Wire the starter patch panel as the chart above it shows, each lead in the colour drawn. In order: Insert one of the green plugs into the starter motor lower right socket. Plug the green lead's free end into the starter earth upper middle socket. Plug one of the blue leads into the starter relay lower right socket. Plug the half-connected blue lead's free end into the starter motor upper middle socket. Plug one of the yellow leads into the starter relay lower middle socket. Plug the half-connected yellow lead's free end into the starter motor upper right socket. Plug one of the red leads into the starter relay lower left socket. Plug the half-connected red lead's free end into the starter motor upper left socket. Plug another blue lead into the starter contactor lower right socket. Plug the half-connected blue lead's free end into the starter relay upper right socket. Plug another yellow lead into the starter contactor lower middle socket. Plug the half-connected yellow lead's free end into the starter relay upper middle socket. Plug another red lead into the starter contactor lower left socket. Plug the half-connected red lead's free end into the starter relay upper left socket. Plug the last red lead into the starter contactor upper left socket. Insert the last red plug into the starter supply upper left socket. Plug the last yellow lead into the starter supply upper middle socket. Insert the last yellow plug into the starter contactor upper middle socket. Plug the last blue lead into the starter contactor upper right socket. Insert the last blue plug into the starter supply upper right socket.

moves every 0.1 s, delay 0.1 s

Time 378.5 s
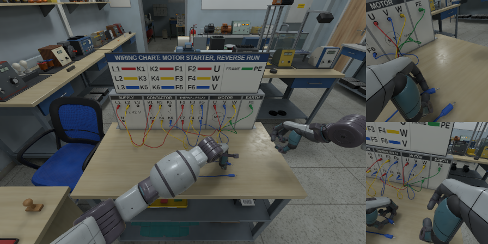C538 R598629367457590504509500600013t524535633i526582636m509554592e666551239 L550673376529595490475497403000t524457632i527431635m509445579e432639293 E500538

L476471505492485503500t502490496i502510495m500499500
L475473508491482503500t502488495i502511494
L473478509490480502500t503487494i503512493
L473479511489478502500t503485492i503514491
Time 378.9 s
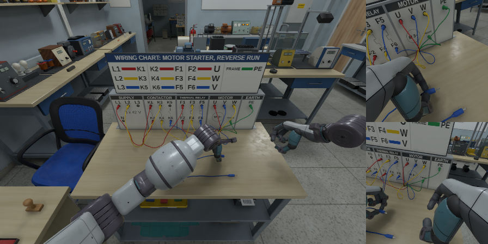C538 R598629367457590504509500600013t524535633i526582636m509554592e666551239 L541663378529595486496487401000t524457632i527431635m509444579e431637295 E500538

L472481512489478501500
L472482513489479500500t503483492i501516491e498486514
L471484514489479499500e486477521
L470483514489478499500e480472524
